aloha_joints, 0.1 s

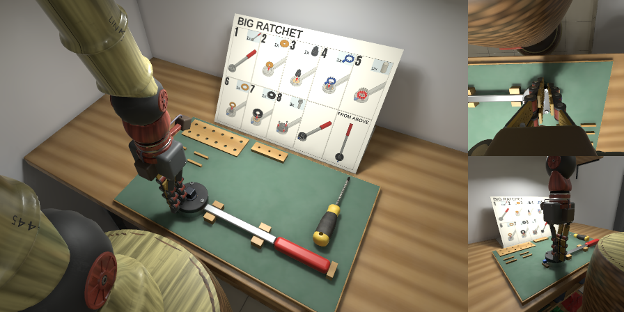R joints -19 -9 41 132 0 17 -160, 289 92 66, -1 0 -100, 2 100 0, 8. Torso joints 258. Camera 18 -244 654, 56 35 -75, 47 -88 -6
[-0.337, -0.162, 0.716, 2.300, 0.007, 0.291, -2.788, 0.06, 0.258]

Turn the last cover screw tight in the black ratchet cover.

[-0.339, -0.162, 0.714, 2.300, 0.007, 0.294, -2.672, 0.00, 0.258]
